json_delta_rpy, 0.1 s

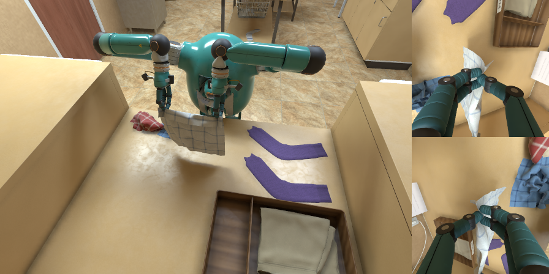R 421 -154 295, 37 0 -93, -93 -1 -37, 0, tips 0 -4 142, 12 6 144, -12 6 145. L 430 68 297, 38 0 -93, 93 0 38, 0, tips 0 3 142, 12 -5 145, -12 -4 145. Base. Camera 1015 179 878, -62 -17 -77, -21 98 -5

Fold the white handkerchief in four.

{}
